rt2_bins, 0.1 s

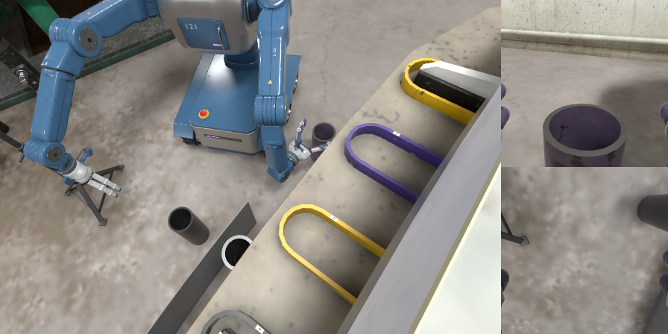R 687 -275 436, 0 0 -100, 8 100 0, 126, tips 0 -75 146, 12 74 147, -12 74 147. L 225 408 244, -87 50 -1, 50 87 0, 126, tips 0 75 145, 12 -74 147, -12 -74 147. Camera 899 436 1259, -41 -23 -88, -25 96 -13

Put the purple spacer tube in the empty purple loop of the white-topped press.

0 128 128 126 128 128 128 0 128 128 128 128 128 128 128 128 128 128 128 126 128 128 128 0 128 128 128 128 128 128 128 128 128
